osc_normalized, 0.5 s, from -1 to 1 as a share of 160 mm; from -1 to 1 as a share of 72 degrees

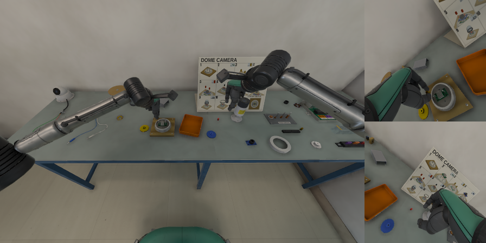R 592 -191 863, 3 -1 -100, 100 1 3, 18, tips 15 24 124, 15 70 126, 7 43 74, -10 40 66, -22 39 59. L 607 115 786, 0 0 -100, -100 -1 0, 0, tips 15 -34 124, 16 -55 125, 6 -44 72, -10 -40 64, -22 -39 58. Base. Head 0 32. Camera 201 -1 1180, 68 0 -73, 0 -100 0

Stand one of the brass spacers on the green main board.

[-0.013, -0.720, 0.074, 0.001, 0.005, 0.001, 0.63, 0.000, 0.000, 0.000, 0.000, 0.000, 0.000, 0.000, 0.000, 0.000, 0.000, 0.000, 0.000, 0.000, 0.000, 0.000, -0.018, -0.024, -0.009, 0.000, 0.000, 0.000, 1.00, 0.000, 0.000, 0.000, 0.000, 0.000, 0.000, 0.000, 0.000, 0.000, 0.000, 0.000, 0.000, 0.000, 0.000, 0.000, 0.000, 0.000, 0.000, 0.000, 0.000]
